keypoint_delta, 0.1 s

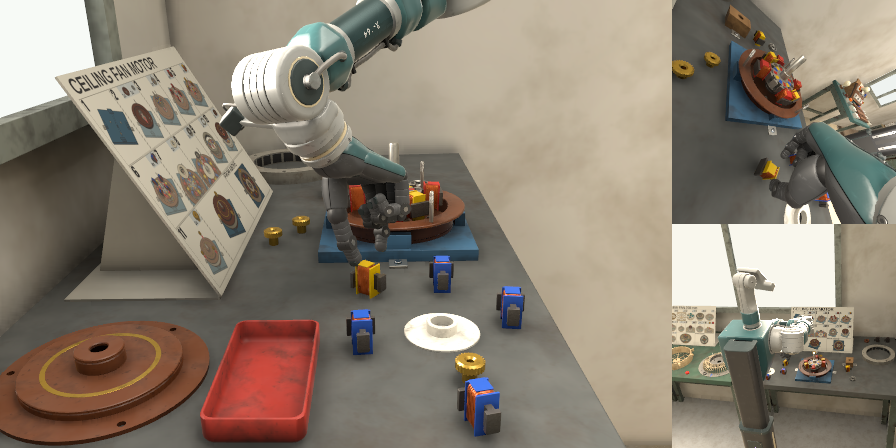R 26 272 669, 13 98 -12, 65 1 76, 20, tips 15 22 124, 15 71 125, 7 44 74, -10 41 66, -21 39 60. Base. Camera 332, -1 34 94, 100 4 0

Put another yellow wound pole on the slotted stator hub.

R498512499506499506496499496t500505500i500495500m500500500r500500499l500500499 B500500500
